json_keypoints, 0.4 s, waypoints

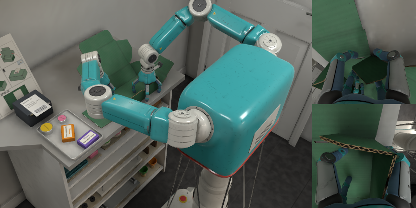R 456 -46 13, 2 1 -100, -68 73 -1, 97, tips 0 -54 123, 57 0 123, 0 56 123, -55 0 123. L 563 114 39, -7 -23 -97, 87 47 -17, 50, tips 0 38 124, 27 0 124, 0 -26 124, -26 0 124. Base. Camera -356 917 1164, 44 -56 -70, -77 -64 3
{"right": {"points": [453.9, -46.4, 133.2, 496.4, -88.2, 13.8, 416.4, -2.9, 12.6], "thumb": [0.0, -54.4, 122.8], "index": [56.8, 0.0, 123.3], "middle": [0.0, 55.9, 123.5], "ring": [-54.6, 0.0, 122.6]}, "left": {"points": [571.6, 141.3, 155.2, 593.2, 130.5, 32.5, 532.5, 97.8, 44.7], "thumb": [0.0, 37.7, 123.6], "index": [26.7, 0.0, 123.6], "middle": [0.0, -25.6, 123.5], "ring": [-25.8, 0.0, 123.7]}, "base": [0.0, 0.0, 0.000]}

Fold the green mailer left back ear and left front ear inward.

{"right": {"points": [456.4, -49.1, 123.4, 495.9, -90.8, 2.9, 415.6, -5.3, 4.0], "thumb": [0.0, -55.2, 123.0], "index": [56.9, 0.0, 123.5], "middle": [0.0, 56.2, 123.6], "ring": [-55.4, 0.0, 123.6]}, "left": {"points": [573.5, 141.6, 154.7, 587.2, 126.7, 33.5, 541.9, 102.2, 42.7], "thumb": [0.0, 27.9, 122.6], "index": [17.4, 0.0, 122.6], "middle": [0.0, -16.4, 122.6], "ring": [-16.0, 0.0, 122.8]}}
